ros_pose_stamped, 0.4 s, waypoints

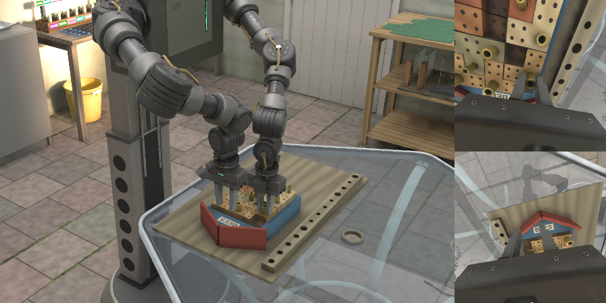R 429 -231 904, 0 0 -100, -100 2 0, 36. L 471 -87 825, 0 0 -100, 100 -2 0, 20. Base. Camera 1184 -1312 1772, -50 72 -47, 82 57 1
right_pose: {position: {x: 0.4290, y: -0.2306, z: 0.9036}, orientation: {x: -0.700, y: 0.714, z: 0.002, w: 0.000}}
right_gripper: {position: 0.0357}
left_pose: {position: {x: 0.4712, y: -0.0873, z: 0.8253}, orientation: {x: 0.715, y: 0.699, z: -0.001, w: 0.001}}
left_gripper: {position: 0.0197}
base: {forward: 0.0000, left: 0.0000, turn_left: 0.000}

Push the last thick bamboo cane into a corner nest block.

right_pose: {position: {x: 0.4293, y: -0.2305, z: 0.9035}, orientation: {x: -0.699, y: 0.715, z: 0.002, w: 0.000}}
left_pose: {position: {x: 0.4716, y: -0.0867, z: 0.8241}, orientation: {x: 0.715, y: 0.699, z: 0.000, w: 0.000}}
left_gripper: {position: 0.0347}
base: {forward: 0.0001, left: 0.0000, turn_left: 0.000}
